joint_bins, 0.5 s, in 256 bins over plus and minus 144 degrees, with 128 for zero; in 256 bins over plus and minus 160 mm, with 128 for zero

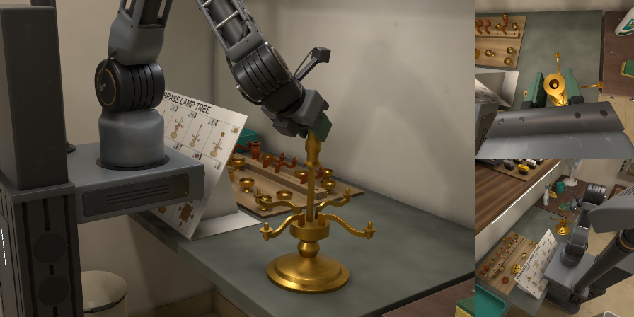R joints 81 19 116 58 67 49, 263 -359 292, 77 19 -61, 25 -97 0, 31. Torso joints 575. Base. Camera -419 -1150 533, 53 80 -28, 84 -55 1

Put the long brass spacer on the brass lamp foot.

128 139 129 133 123 116 0 128 128 128 128
